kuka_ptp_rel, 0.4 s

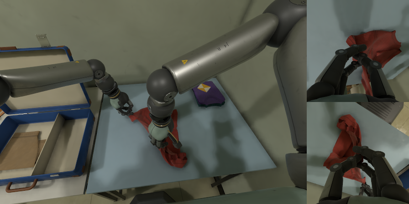R joints 113 18 -111 130 -70 9 78, 363 -74 922, 0 -7 -100, -51 86 -5, 0, tips 0 0 140, 23 -3 142, 0 16 148, -23 -4 142. L joints 92 27 -108 84 -58 12 -103, 588 73 843, 0 -31 -95, 31 -91 29, 0, tips 0 -5 142, 23 11 141, 0 -16 152, -23 11 141. Torso joints 707. Base. Head -7 49. Camera 133 -10 1431, 65 -8 -75, -12 -99 0

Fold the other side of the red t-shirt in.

R: PTP_REL {A1 -2.27, A2 -5.05, A3 0.96, A4 -0.69, A5 -0.70, A6 -1.37, A7 11.35}
R: GRIP(0.2)
L: PTP_REL {A1 -1.40, A2 2.06, A3 0.73, A4 0.48, A5 1.78, A6 0.77, A7 -0.05}
L: SET_index({index_x 0.0, index_y 1.1, index_z 0.0})
